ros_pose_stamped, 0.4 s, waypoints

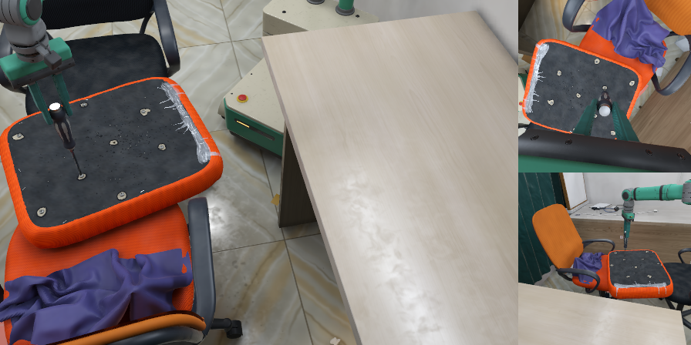R 862 -36 860, 4 0 -100, 94 -33 3, 35. Camera 1284 775 1684, -51 -33 -79, -55 83 1
pose: {position: {x: 0.8618, y: -0.0356, z: 0.8596}, orientation: {x: 0.814, y: 0.581, z: 0.017, w: 0.009}}
gripper: {position: 0.0347}

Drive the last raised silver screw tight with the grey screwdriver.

pose: {position: {x: 0.8605, y: -0.0353, z: 0.8574}, orientation: {x: 0.987, y: 0.158, z: 0.018, w: 0.002}}
gripper: {position: 0.0256}
